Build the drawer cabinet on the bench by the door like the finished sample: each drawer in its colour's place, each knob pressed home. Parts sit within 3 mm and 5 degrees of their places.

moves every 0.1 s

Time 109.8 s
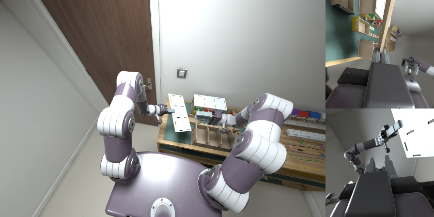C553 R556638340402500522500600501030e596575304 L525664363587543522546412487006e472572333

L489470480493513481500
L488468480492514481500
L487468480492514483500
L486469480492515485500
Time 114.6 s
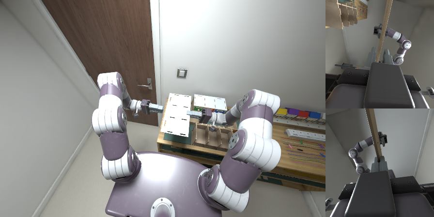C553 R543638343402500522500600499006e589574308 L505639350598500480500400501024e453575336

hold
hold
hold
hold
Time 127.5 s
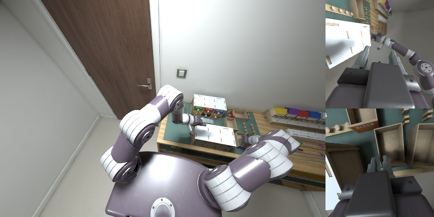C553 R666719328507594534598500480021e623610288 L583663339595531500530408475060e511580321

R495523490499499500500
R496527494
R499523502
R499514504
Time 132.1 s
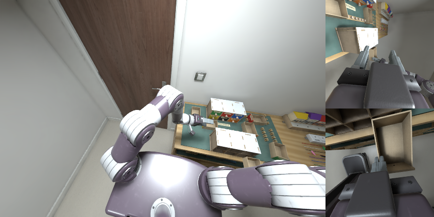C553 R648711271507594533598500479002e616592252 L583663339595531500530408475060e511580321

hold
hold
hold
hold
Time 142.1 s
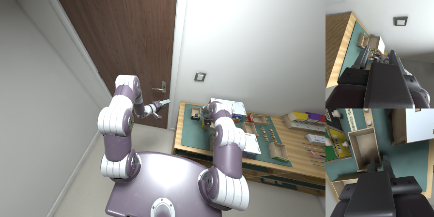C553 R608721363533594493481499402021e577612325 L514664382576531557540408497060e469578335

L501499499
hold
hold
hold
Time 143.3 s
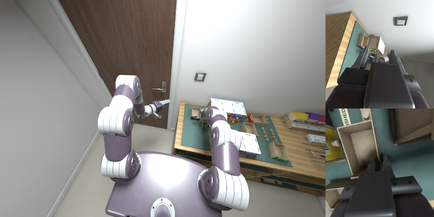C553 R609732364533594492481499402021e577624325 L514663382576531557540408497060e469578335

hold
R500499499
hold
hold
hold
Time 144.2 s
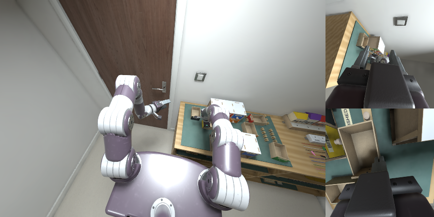C554 R607727363531595493485497401002e577619325 L515664381576531557540408497060e469578335

R480481485495488512500
R473481478494483516500
R468483474494480517500
R467486473496480518500
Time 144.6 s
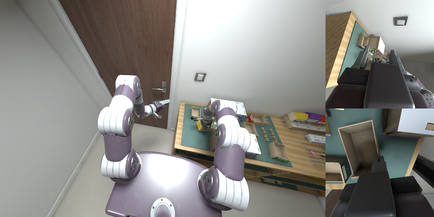C553 R596720354512599491511490401002e578605324 L515664382576531557540408497060e470578335

R469489471497480517500
R474491468499480515500
R484495458499479511500
R494497449499479506500
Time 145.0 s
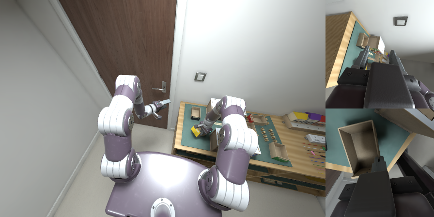C553 R587717339497600491542493409002e580595321 L515664382576531557539408497060e470578335

R499498445499479504500
R501499445500480503500
R502501446501481503500
R503501448501482502500
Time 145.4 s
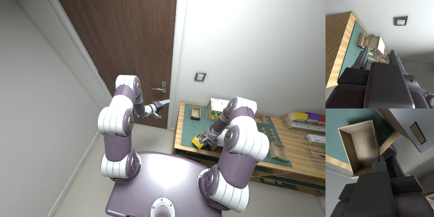C553 R588717317495599491566496425002e586591315 L515663382576531557539408497060e470578336

R504501450502483502500
R505500452502484501500
R506499454503485501500
R510498456504485500500
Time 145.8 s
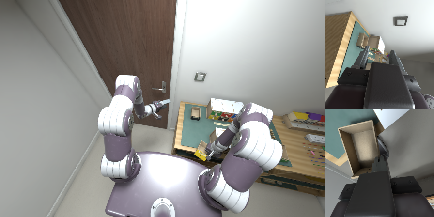C553 R591717297495600494582501442002e595590307 L515664382576531557540408497060e470578336

R516497459505486498500e534501472 Le500500499
R524496463505487496500
R529495470506488495500
R530495478509490496500
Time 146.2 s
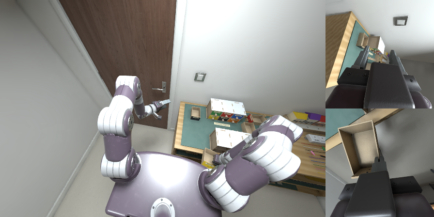C553 R600716283500600503591501458002e609590292 L514664382576531557540408497060e469578336

R529493489513490497500
R528491498516490498500
R530490500514491497500
R534489497512492495500
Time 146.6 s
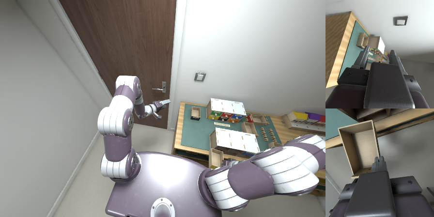C553 R613713282502597524596505472002e620588273 L515664382576531557540408497060e469578336

R537488497510492494500
R534489498509493494500
R522493499505496496500
hold
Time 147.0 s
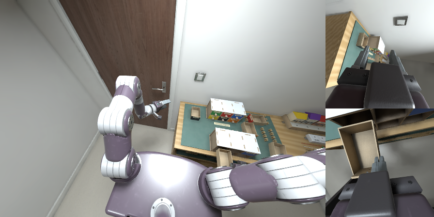C553 R625710282506594534598501480002e624586263 L514664382576531557540408497060e469578336

hold
hold
hold
hold
hold
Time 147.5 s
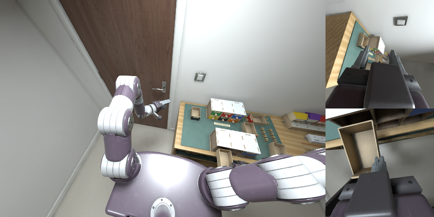C553 R625710282506594534598501480002e625586263 L515664382576531557540408497060e469578336

R498498500
hold
hold
R498499499501499500500
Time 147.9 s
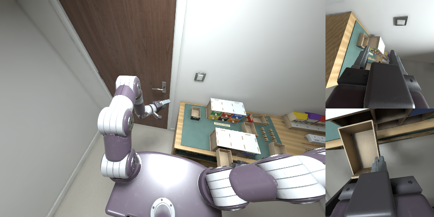C553 R625709282506594534598501480002e624585263 L515664382576531557540408497060e469578336

hold
R499509499
R499526501
R499538503
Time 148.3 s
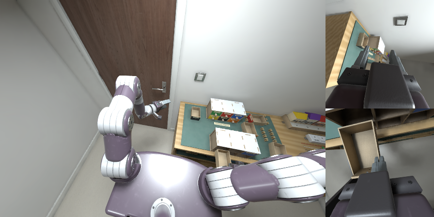C553 R625717283506594535598501481002e626591263 L515664382576531557540408497060e470578336

R500541504
R499532502
R499515500
hold
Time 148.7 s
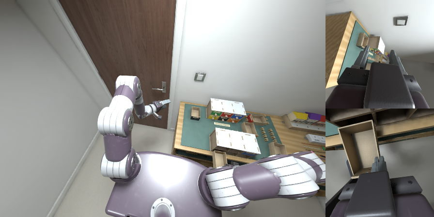C553 R624728283506594534598501481002e627605265 L514664382576531557540408497060e469578336

hold
hold
hold
hold
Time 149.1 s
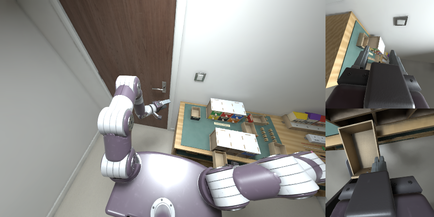C553 R625728284506594534598501481002e628604265 L515664382576531557540408497060e469578336

R500498500
hold
hold
hold
R500499503
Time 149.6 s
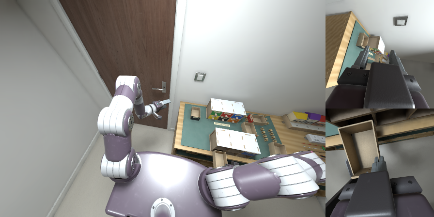C553 R625728284506594534598501481002e628604265 L514664382576531557540408497060e469578336

R501500507
R501500508
R500499506
R499498503
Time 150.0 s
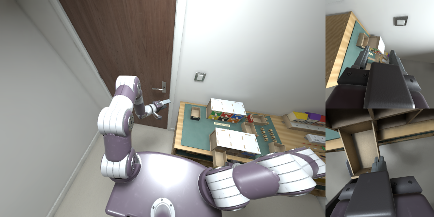C553 R626728287506594534598501481002e627604268 L514664382576531557540408497060e469578336

R499498501
hold
hold
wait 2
R498499499
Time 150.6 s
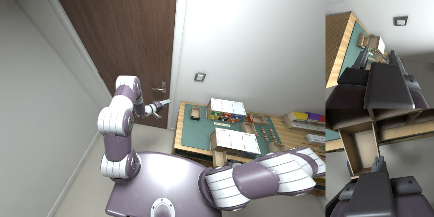C553 R626728287506594534598501481002e627604268 L514664382576531557540408497060e469578336

hold
hold
hold
R501499511
R503500524
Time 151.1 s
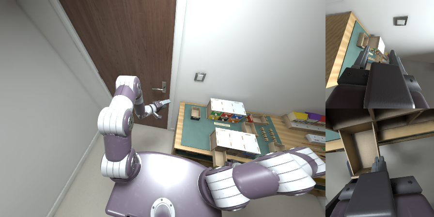C553 R626728289506594534598501481002e627604270 L514664382576531557540408497060e469578336

R504500530
R505500530
R505501529
R504502526
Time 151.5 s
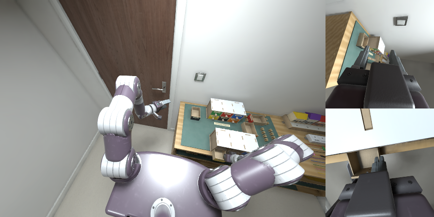C553 R628729301506594534598501481002e624605281 L514664382576531557540408497060e469578335

R502500516
R499500505500500500516
hold
hold
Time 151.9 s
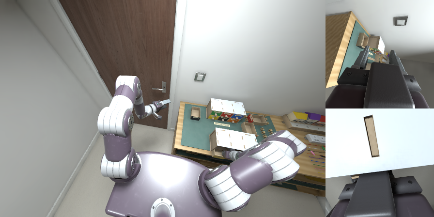C553 R629730306506594534598501481018e623606285 L515664382576531557540408497060e469578336

hold
R499495499
R499478498
R497463495501501500500
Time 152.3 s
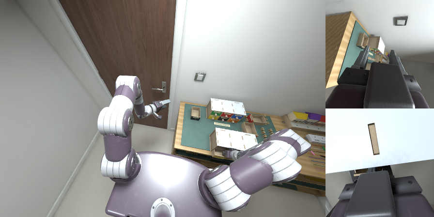C553 R629724305506594534598501481018e623602284 L514664382576531557540408497060e469578335

R486470484503501499500
R473488473505500499500
R467498467507500499500
R469501469507500499500
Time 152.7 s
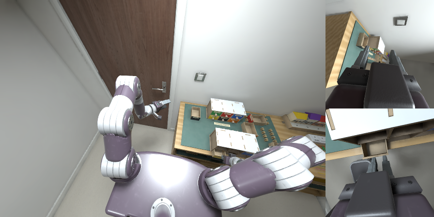C553 R619719295508591541598500480018e623597276 L515664382576531557540408497060e470578336

R480510480
R492520492
R498525499
R500524500
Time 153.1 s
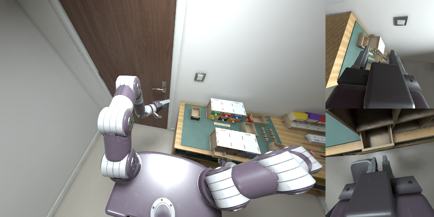C553 R616727292508590543598501480018e624606270 L515664382576531557540408497060e469578336

R499514499
R499504498
hold
hold
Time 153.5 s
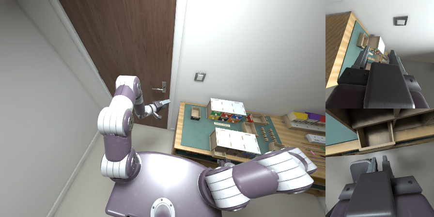C553 R616730291508590543598501480018e625610270 L515664382576531557540408497060e469578336

R500499510
R502499520
R503499523
R504498522
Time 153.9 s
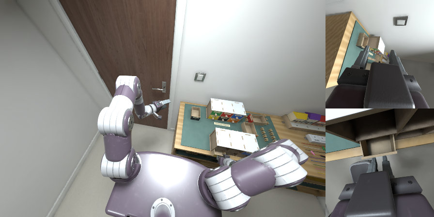C553 R617730299508590542598501480018e623609277 L515664382576531557540408497060e469578336

R505498521
R505498519
R504499516
R502499512
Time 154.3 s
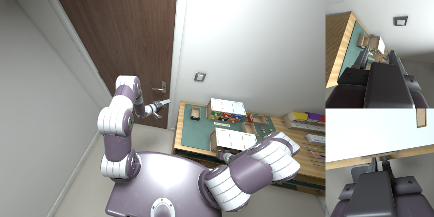C553 R619730307508590543598501480018e620609285 L514664382576531557540408497060e469578336

R500499507501500500500
hold
hold
hold
R499499495
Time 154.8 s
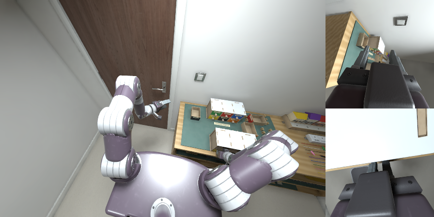C553 R619730308508590543598501480018e620609286 L514664382576531557540408497060e469578336

R498497491
R495489489498501500500
R492479489496501500503
R489464492493502499500
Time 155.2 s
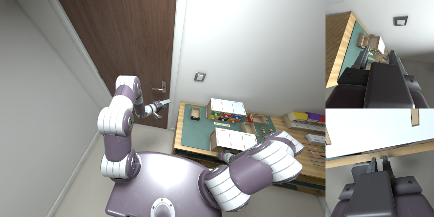C553 R617726304509591541598500479021e619604284 L514664382576531557540408497060e469578336

R487452496492503498500
R485447502492503497500
R486449510493503497500
R487460526495502496500
